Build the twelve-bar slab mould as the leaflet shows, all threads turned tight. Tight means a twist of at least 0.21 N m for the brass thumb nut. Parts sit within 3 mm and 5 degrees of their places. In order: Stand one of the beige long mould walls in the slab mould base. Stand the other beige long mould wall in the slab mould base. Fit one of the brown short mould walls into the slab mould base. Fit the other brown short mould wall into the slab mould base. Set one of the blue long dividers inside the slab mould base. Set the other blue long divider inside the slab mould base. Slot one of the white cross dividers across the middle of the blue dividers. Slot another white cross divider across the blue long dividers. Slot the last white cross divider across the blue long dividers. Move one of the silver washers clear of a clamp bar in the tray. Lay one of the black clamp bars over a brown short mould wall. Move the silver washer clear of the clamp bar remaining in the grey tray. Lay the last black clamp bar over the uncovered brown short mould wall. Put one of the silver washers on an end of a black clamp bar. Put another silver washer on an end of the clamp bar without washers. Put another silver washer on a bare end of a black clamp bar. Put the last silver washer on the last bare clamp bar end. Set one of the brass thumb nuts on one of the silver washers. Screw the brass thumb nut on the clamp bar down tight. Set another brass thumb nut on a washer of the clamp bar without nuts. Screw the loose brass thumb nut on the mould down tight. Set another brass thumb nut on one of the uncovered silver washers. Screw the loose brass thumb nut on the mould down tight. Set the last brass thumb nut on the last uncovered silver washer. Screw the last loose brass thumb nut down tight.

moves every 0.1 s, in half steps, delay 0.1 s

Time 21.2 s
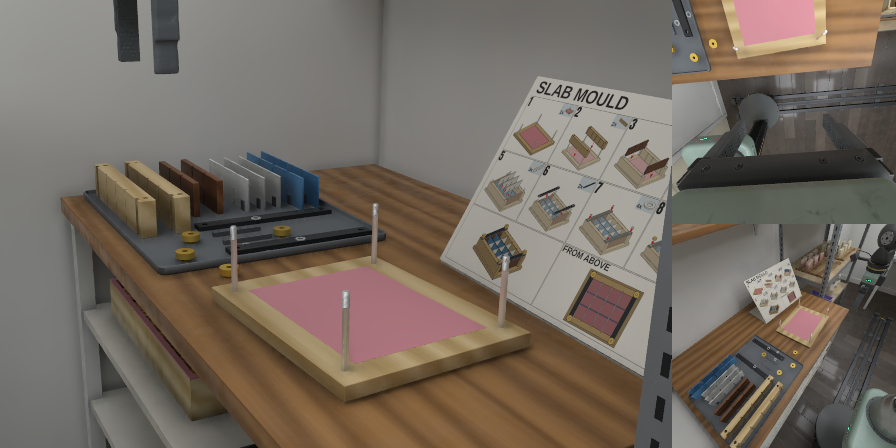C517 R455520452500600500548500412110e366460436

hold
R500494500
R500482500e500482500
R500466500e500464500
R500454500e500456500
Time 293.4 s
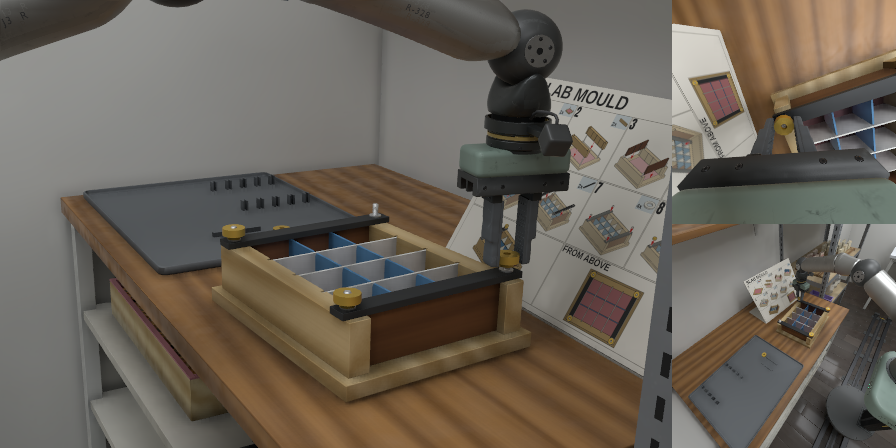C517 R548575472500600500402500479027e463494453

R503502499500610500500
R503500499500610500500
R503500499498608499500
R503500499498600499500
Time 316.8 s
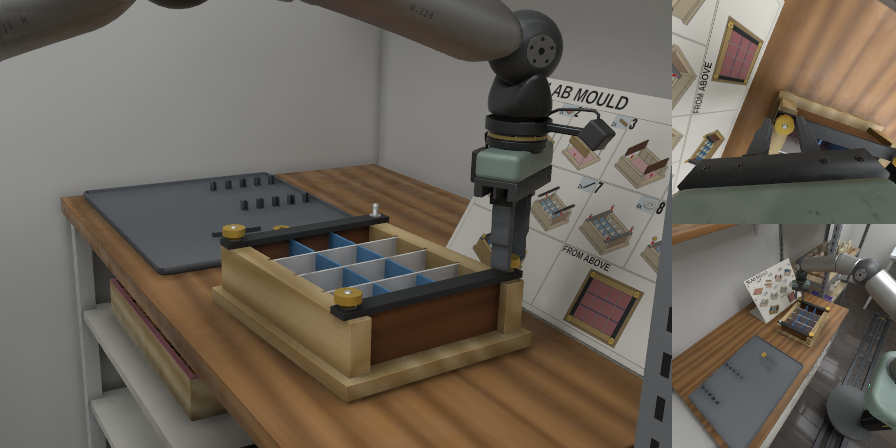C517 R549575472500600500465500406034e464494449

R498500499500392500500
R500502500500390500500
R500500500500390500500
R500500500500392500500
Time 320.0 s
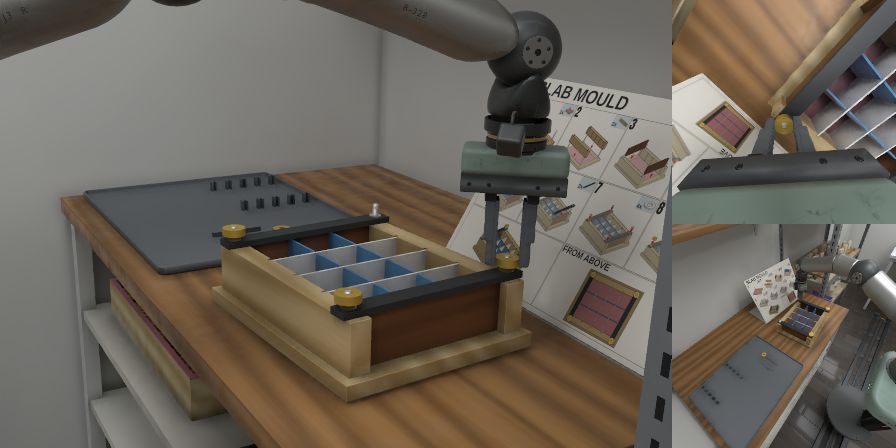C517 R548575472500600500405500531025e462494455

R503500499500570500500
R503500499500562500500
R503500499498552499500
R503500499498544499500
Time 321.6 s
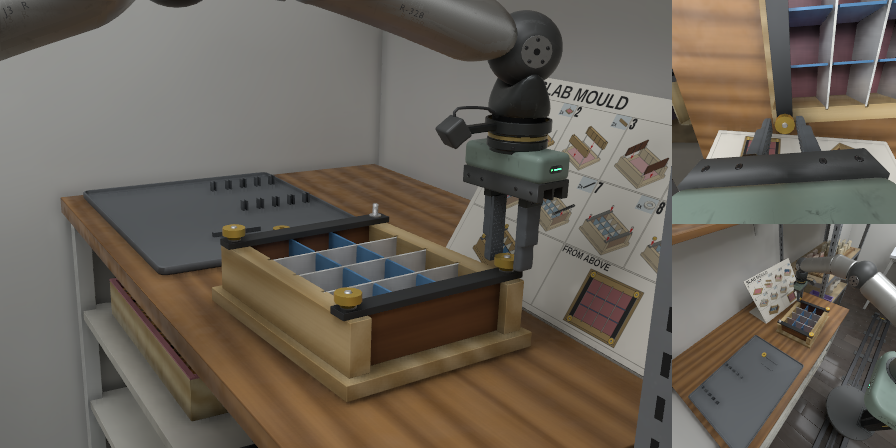C517 R549574472500600500444500583034e462494458

R490464515500484500500
R472458541500456500500
R455466562500434500503
R447480572500422500500
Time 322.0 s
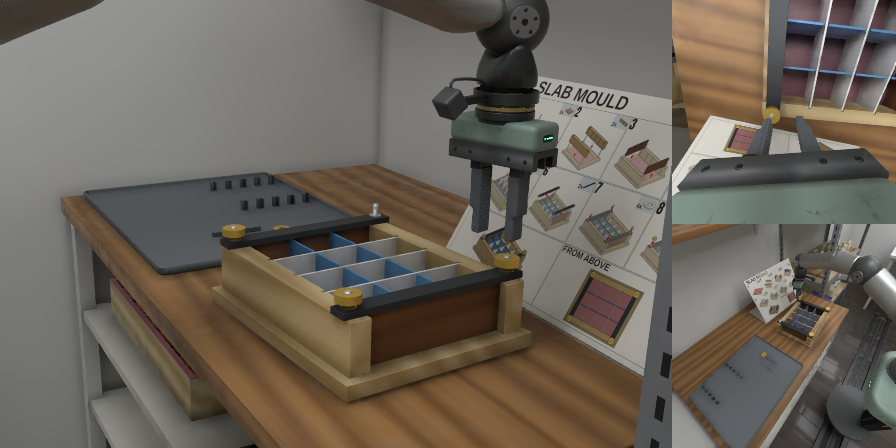C517 R544567478500600500426500568035e459489459

R443492577500416500500
R442496579500416500500
R444498579500416500500
R444500579500416500500e480478514
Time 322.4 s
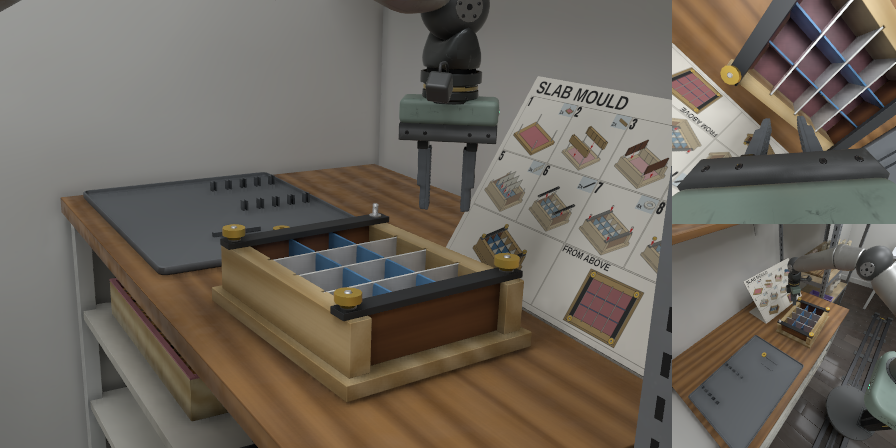C517 R530565497501600500400501502037e450477465

R442500579500414500500e483480511
R443500577500416500500
R444500579499416502500
R444500579499416502500
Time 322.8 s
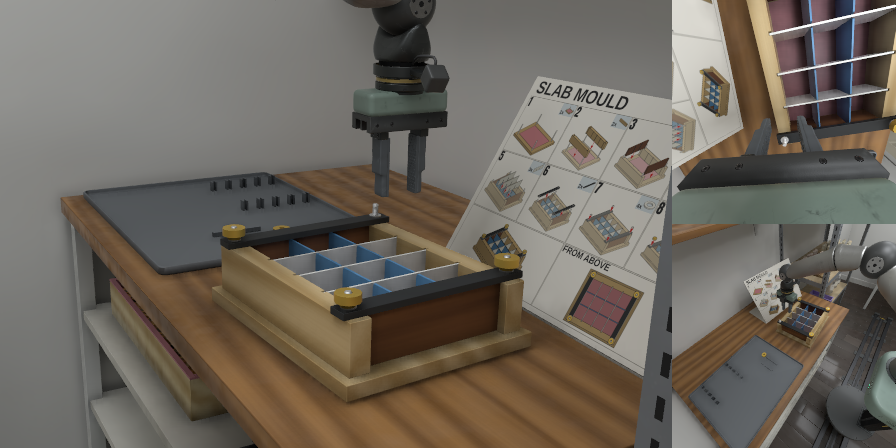C517 R517565515500600500420500440037e446474469

R445500577500416500500
R442500579500416500500
R442500579500416500500
R444500579500414500500
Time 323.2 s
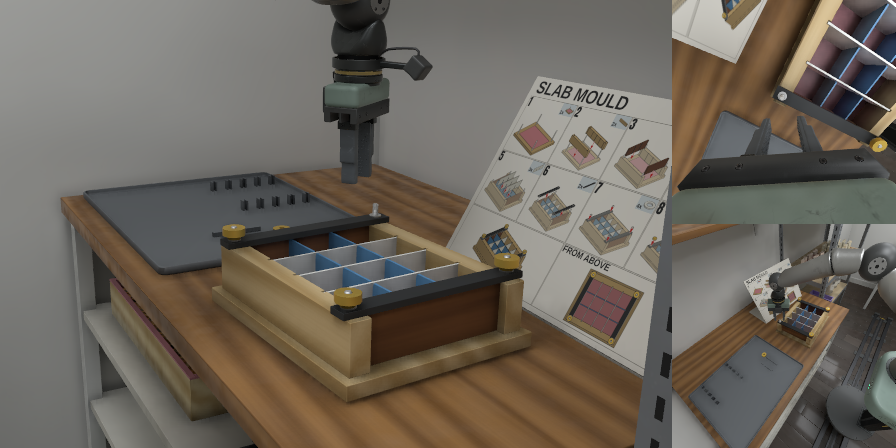C517 R504565532501600500473500404037e443473474

R445500577500416500500e498514521
R445502577499416502500
R446506576500416500500
R442514579500416500500
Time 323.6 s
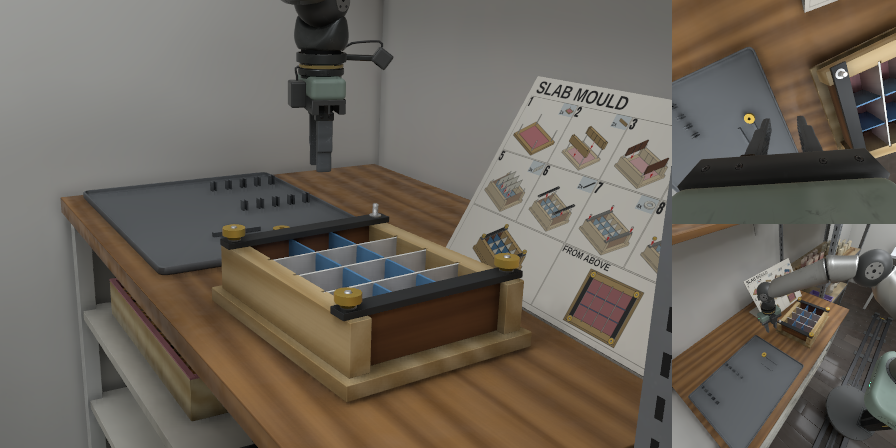C517 R492566549500600500538500407037e442477480

R446528574500422500500
R456550560500434500500
R468562545500450500500
R478566530502466501500
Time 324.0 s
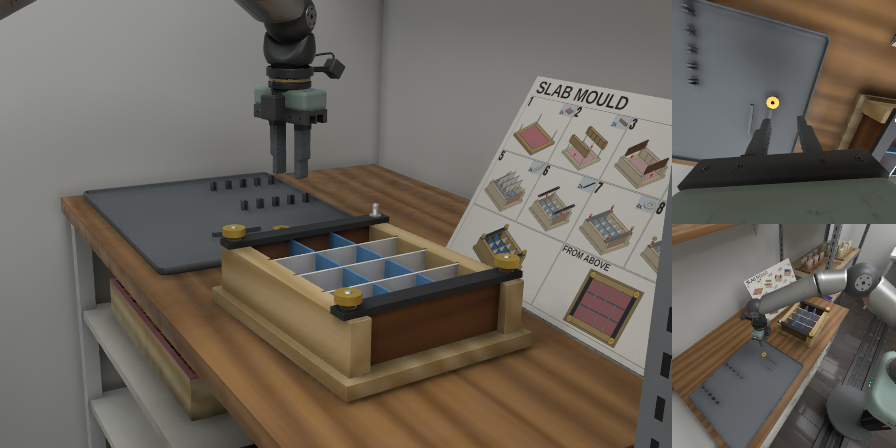C517 R482575563500600500578499438037e442485488

R489562517502480501500
R495550509500492500500
R497538503500498500500
R499524502
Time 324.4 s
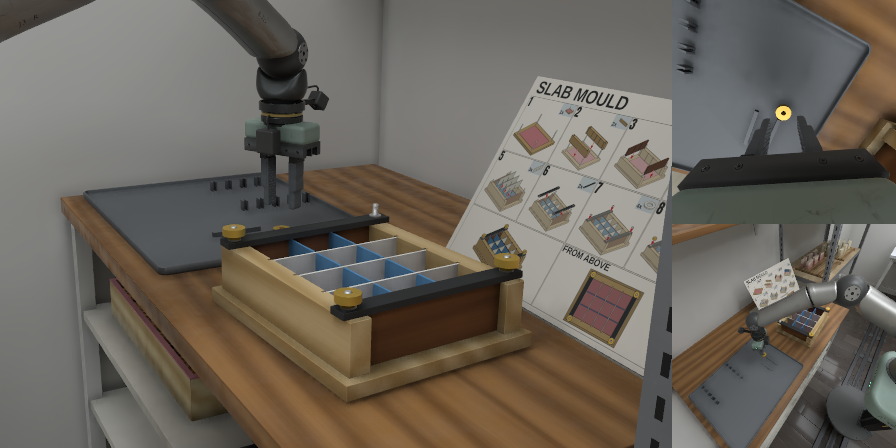C517 R480587566500600500584500446037e443492491

R501514498500500500500
R500504500
hold
hold
R500500500
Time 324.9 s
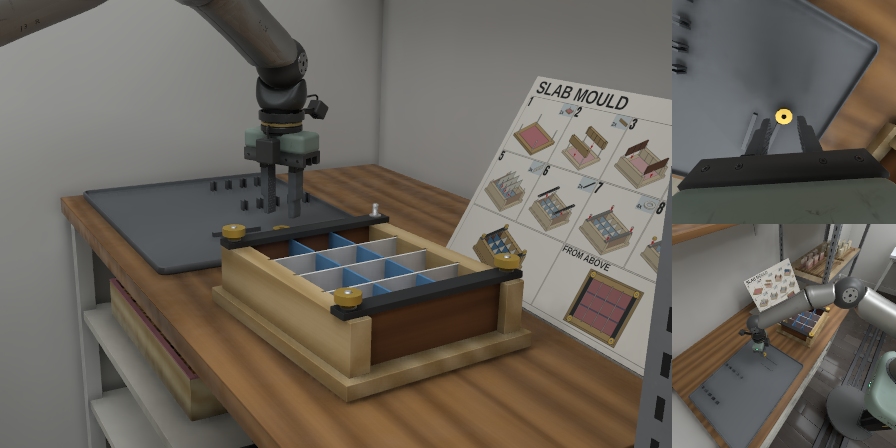C517 R480589566500600500584500446037e443492492

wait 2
R500512500
R500524500
R500530500
R500528500
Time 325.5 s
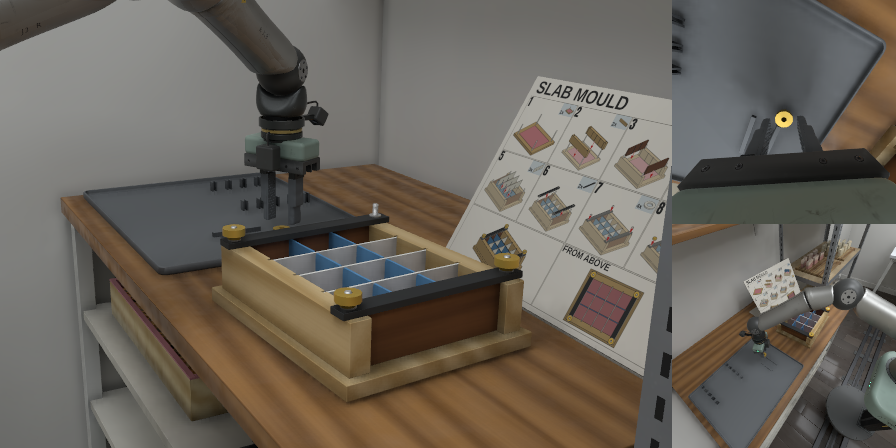C517 R480593566500600500584500446037e444495493

R500524500
R500518500
R500510500
hold
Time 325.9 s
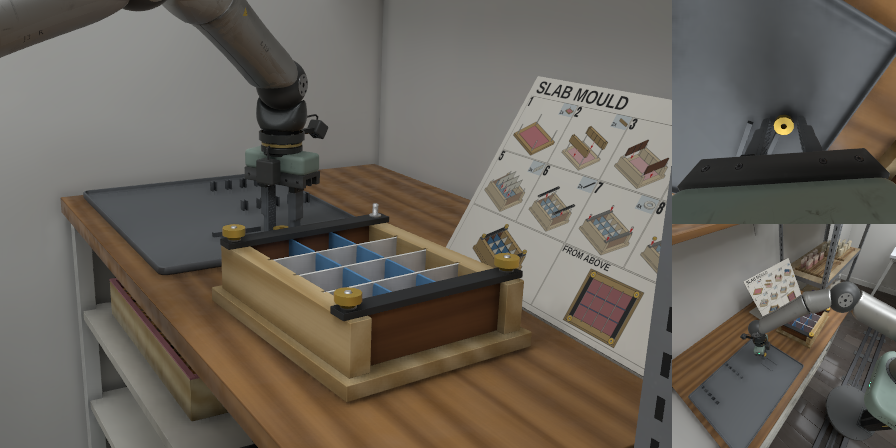C517 R480597566500600500584500446037e444497493

hold
R500500500500500500463
hold
hold
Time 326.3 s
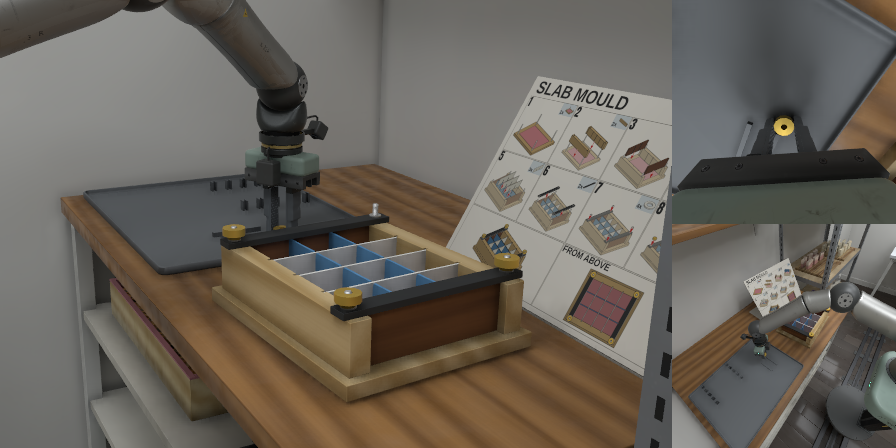C517 R480597566500600500584500446027e444497493

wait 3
R500484500
R500464500
R501438498500496500500e498468482
R504418495500492500500
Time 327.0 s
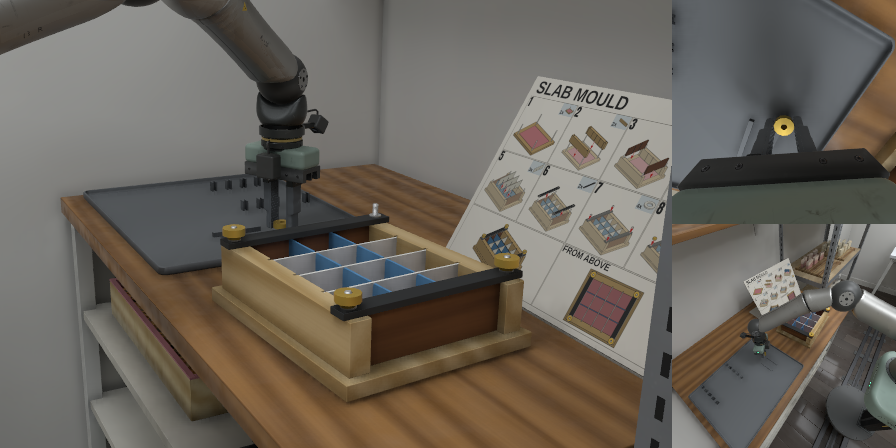C517 R480592566500600500584500446027e444493491

R509408488500484500500
R513410482500470500500
R524422471500448500500
R535436460500430500500
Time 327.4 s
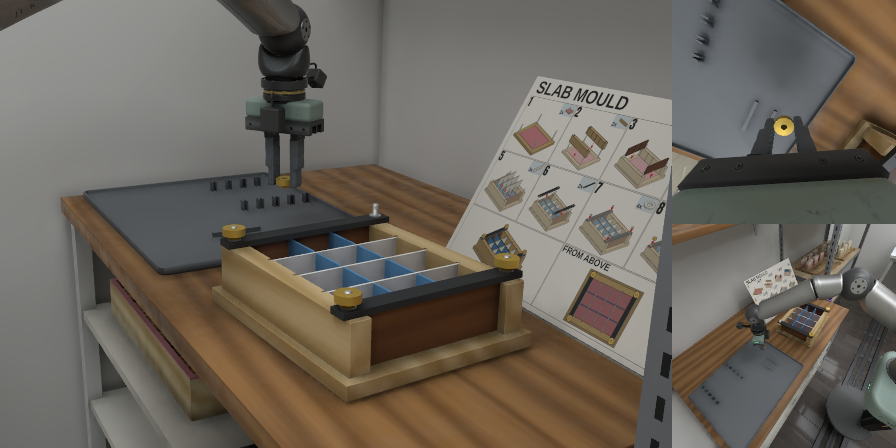C517 R482572562501600500593500463027e444483485

R539460453500422500500
R540482451498418499500
R540496451498414499500e530508456
R540500451500414500500
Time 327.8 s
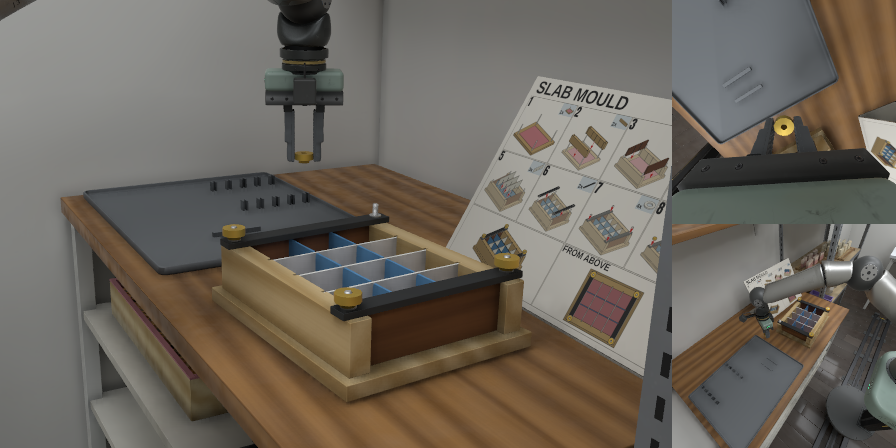C517 R491564552501600500597499523027e449482475

R541500449500416500500
R540498451500416500500
R539500453498416499500
R542502452498416499500
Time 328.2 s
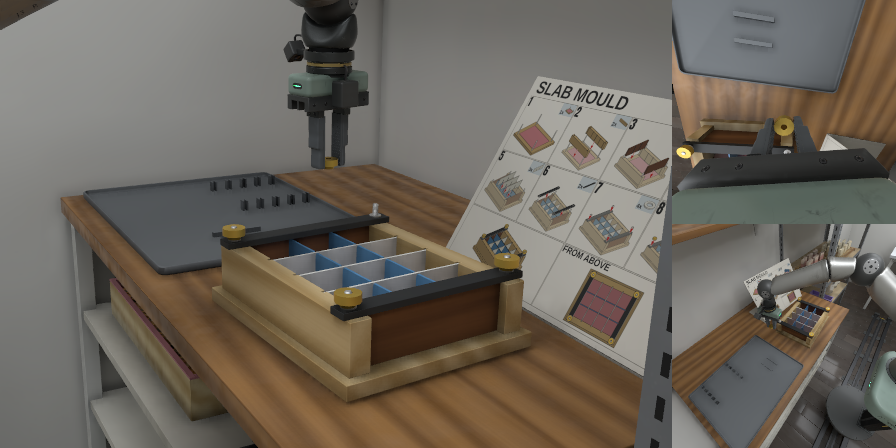C517 R499564543500600500569500572027e453483467

R539502453500418500500
R537502454500420500500e525520458
R533506459500428500500e521520463
R530512466500440500500
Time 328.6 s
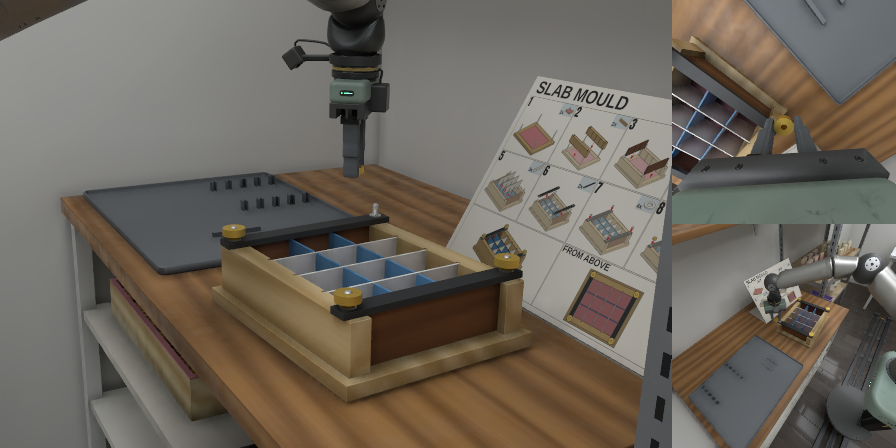C517 R509565531500600500506500600027e459488457

R523516474500452500500
R517518479500464500500
R511518487500478500500
R504514495500490500500
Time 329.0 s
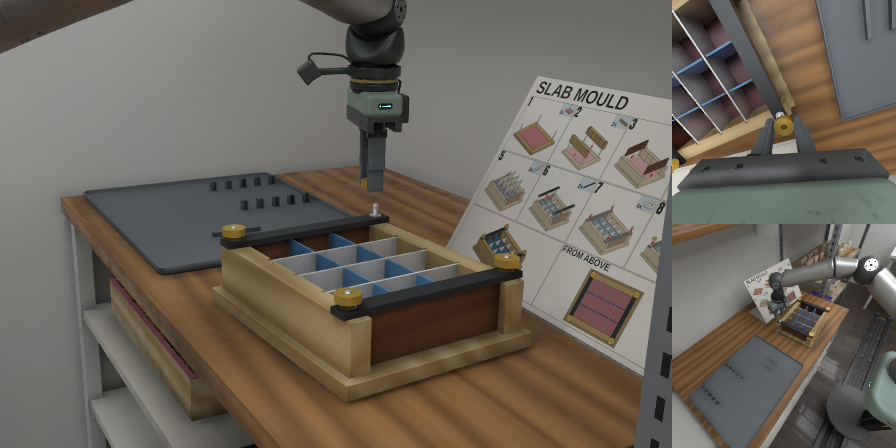C517 R513568526500600500475500597027e461490454

R500508500
hold
hold
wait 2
R503504497500468500500
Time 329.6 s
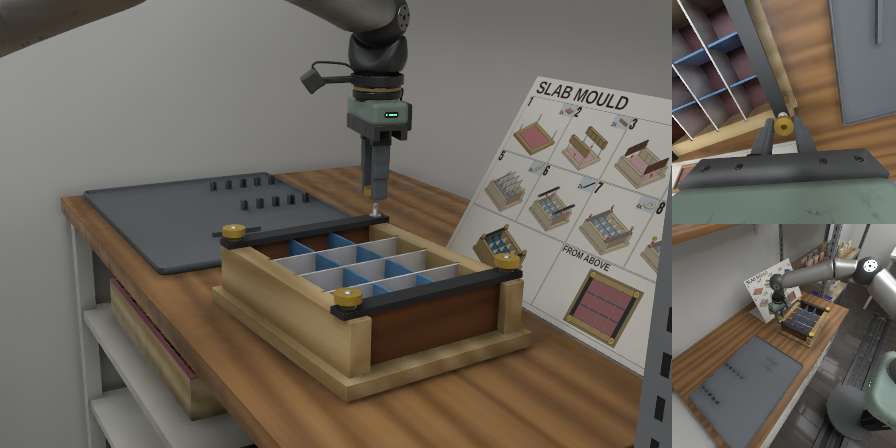C517 R514570525500600500471500596027e462491454

R508508497500440500500
R505510498500458500500
R500510500
R500510500
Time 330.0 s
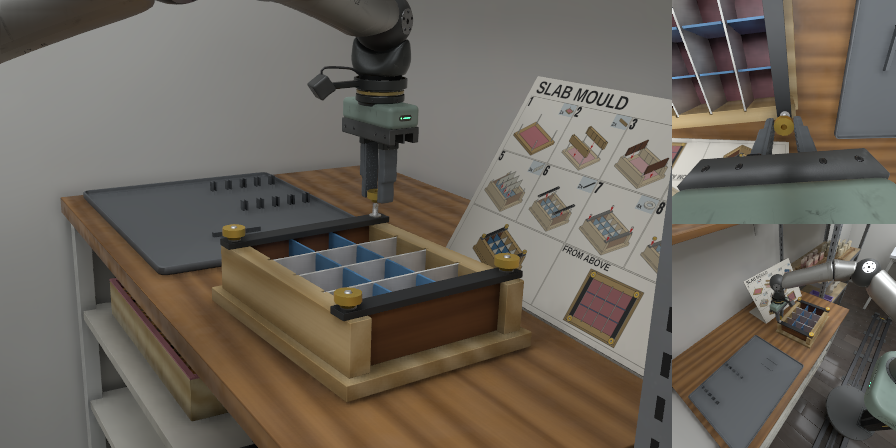C517 R514572525500600500445500583027e463494453

R500512500
R502516501
R502518501
R503508499
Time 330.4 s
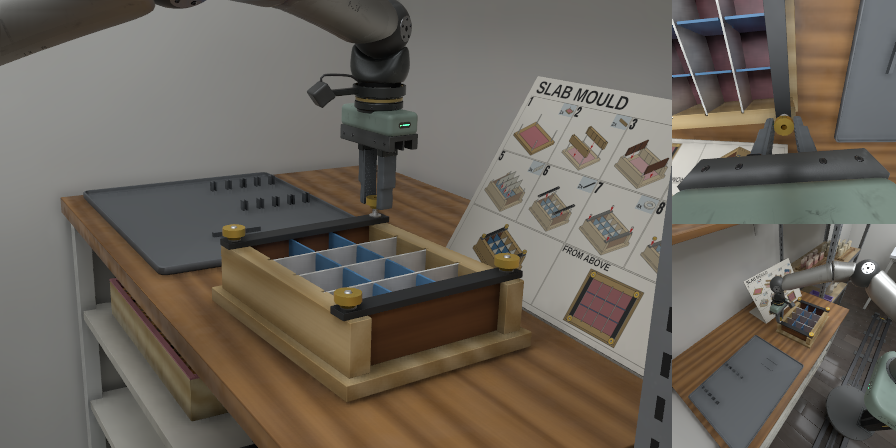C517 R514574525500600500445500583027e463495453

hold
hold
R503502499500546500500e499498502
R503502499500592500500
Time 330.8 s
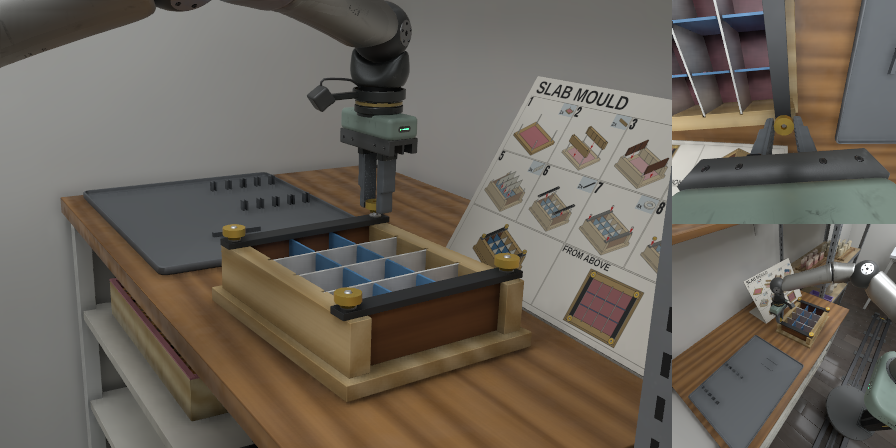C517 R514575525500600500457500590027e463495453

R503502499500608500500
R503502499500612500500
R503502499498612499500e489486511
R503502499499610497500
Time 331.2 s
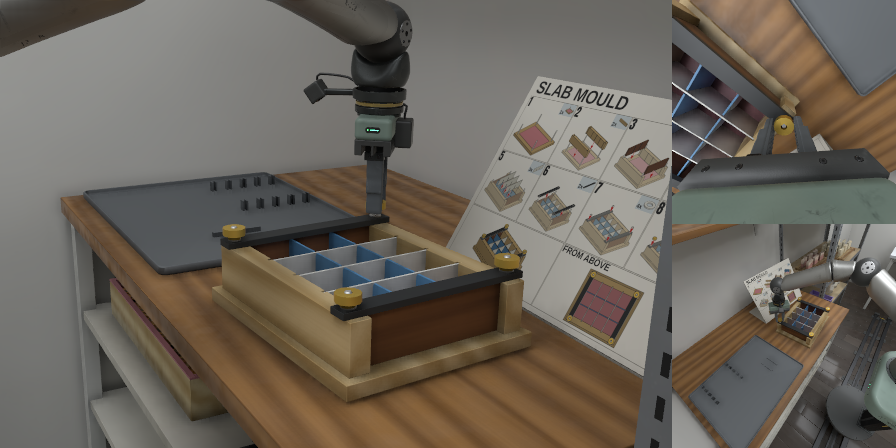C517 R514575525500600500537500593027e461491456

R503502499501610498500
R503502499500610500500
R503502499500612500500
R503502499500612500500
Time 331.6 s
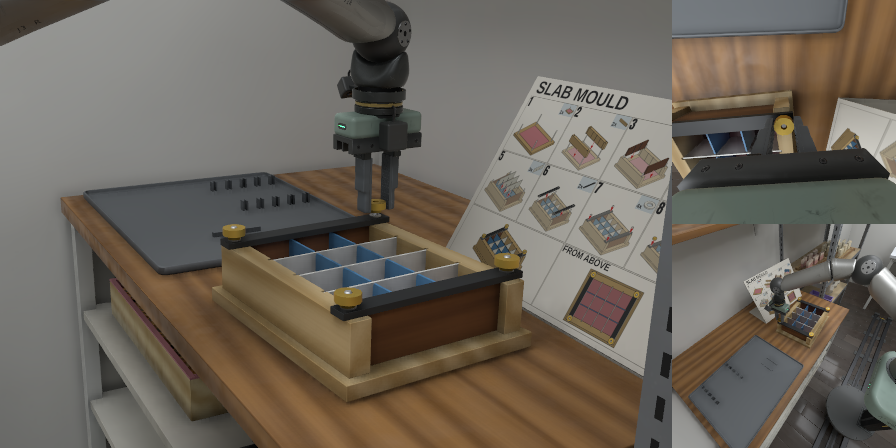C517 R514575525500600500594500534027e458487460

R503502499500610500500e490490515
R503502499500610500500
R503502499500612500500
R503502499500612500500
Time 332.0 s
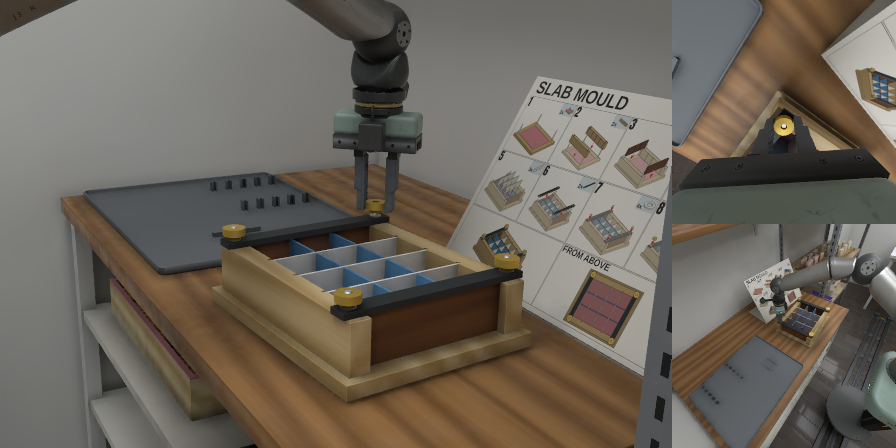C517 R514575525500600500588500453027e455484464

R503502499500610500500
R503502499498610499500e488492519
R503502499498610499500
R503502499500610500500
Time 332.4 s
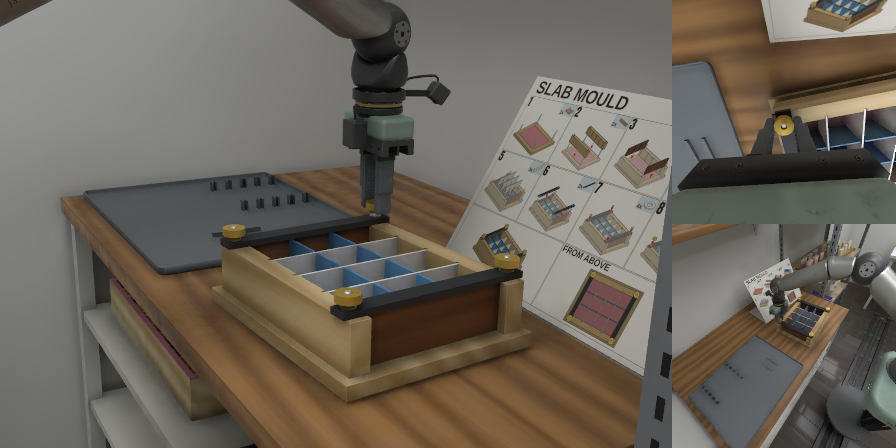C517 R514575525500600500524500403027e452482468

R503502499501610498500
R503502499501610498500
R503500499500610500500
R503500499500610500500
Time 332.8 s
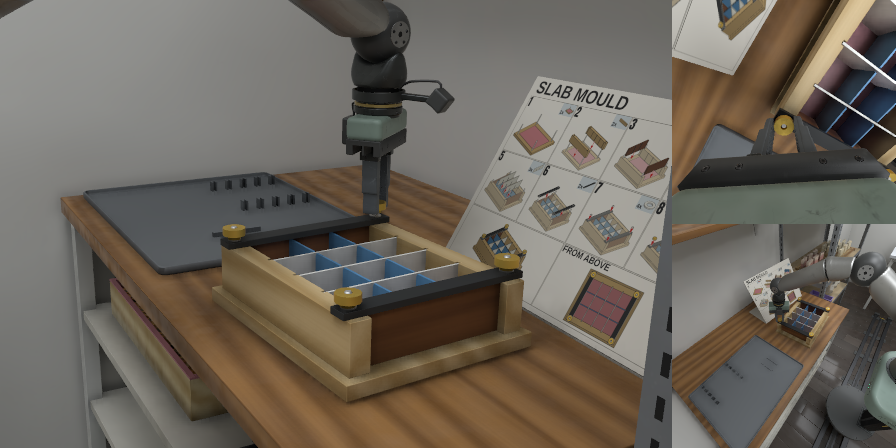C517 R514575525500600500444500417027e449480473

R503500499500612500500e488498521
R503500499498612499500
R503500499498610499500
R503500499501608498500
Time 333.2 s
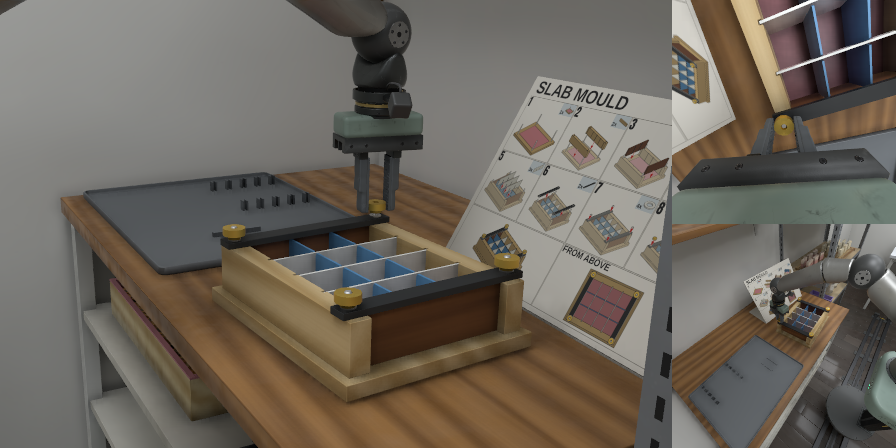C517 R514575525500600500403500476027e446480477

R503500499501608498500
R503500499500602500500
R503500499498564499500e495502509
hold
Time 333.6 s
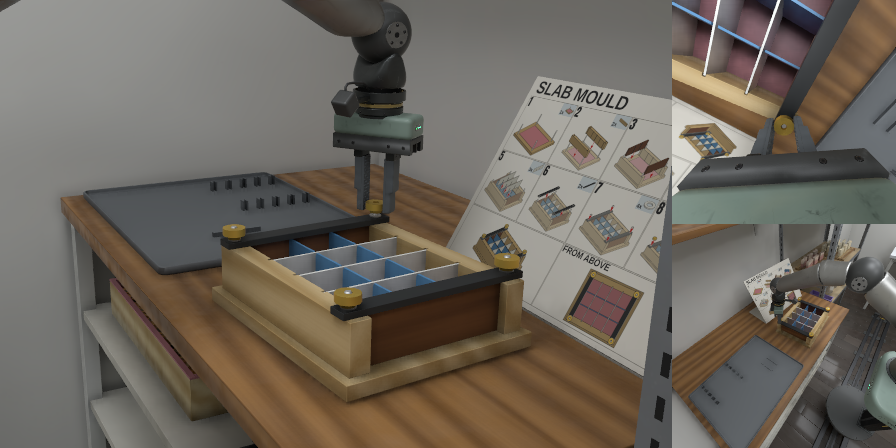C517 R514575525500600500415500552027e443480482

hold
R503500499501500498500
hold
hold
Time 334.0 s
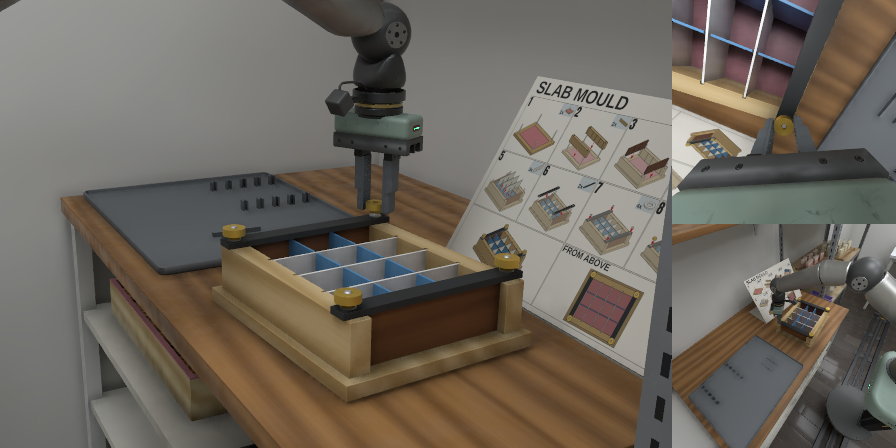C517 R514575525500600500416500554027e443480482

R503500499500500500510
R503500499500500500507
R500500500500492500500
R499500502498452499500
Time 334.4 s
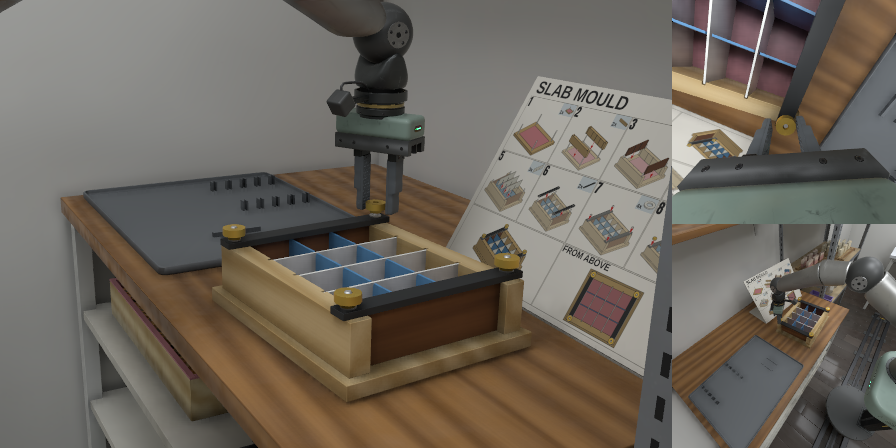C517 R515575524500600500415500552034e443480482

R499500502498412499500
R500500500500394500500
R500500500500390500500
R500500500500392500500
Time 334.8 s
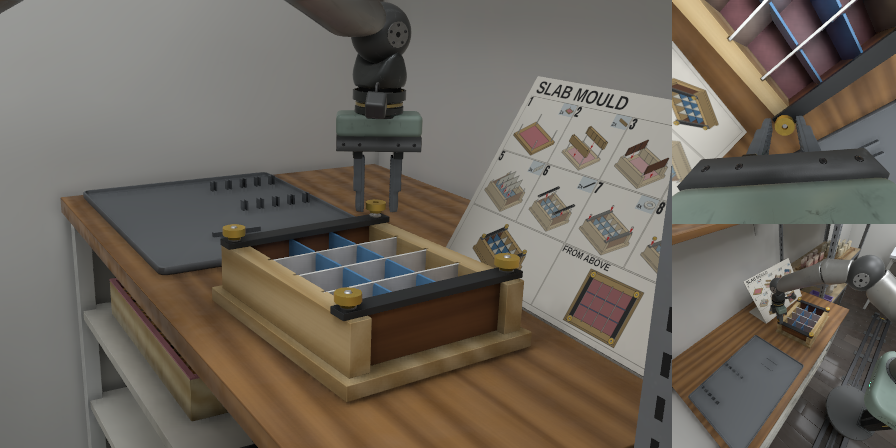C517 R515575525501600500402501479034e446480478

R500500500499392502500
R500500500499392502500
R500500500500392500500
R498500499500390500500e518504470
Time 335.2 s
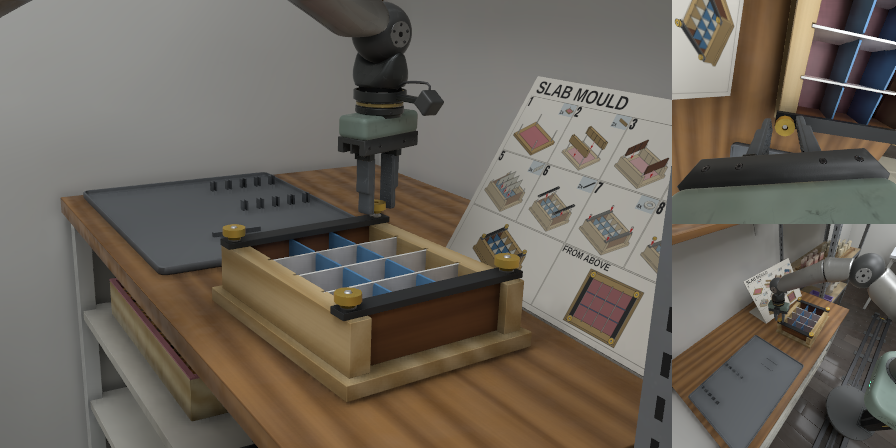C517 R515575525501600500450500414034e449481473

R500500500500392500500
R503502499499392502500
R500500500499392502500
R500500500500392500500
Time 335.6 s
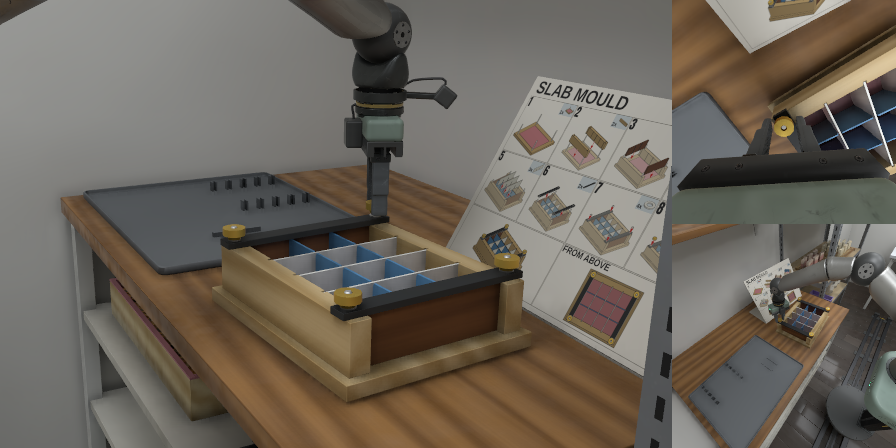C517 R515575525500600500530500405034e453483468

R498500499500392500500
R500502500500392500500
R500500500500392500500e519516477
R500500500500392500500
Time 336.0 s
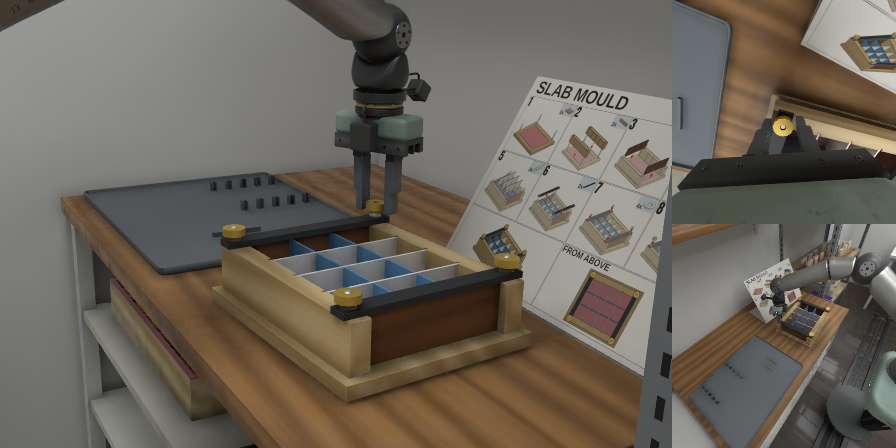C517 R514575525500600500591500459034e456485463

R501500498500392500500
R500500500500390500500
R499500502500390500500
R500500500498392499500
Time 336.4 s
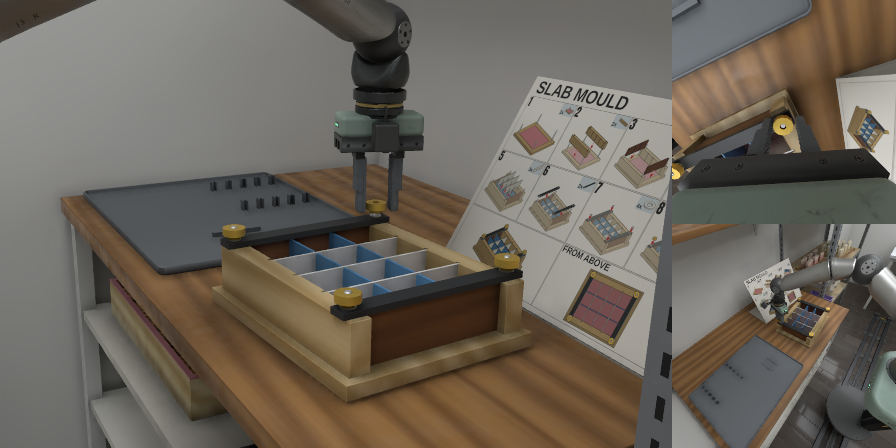C517 R514575525500600500591500540034e459488459

R500500500498392499500e513518482
R500500500500392500500
R501502498500398500500
R500500500500430500500
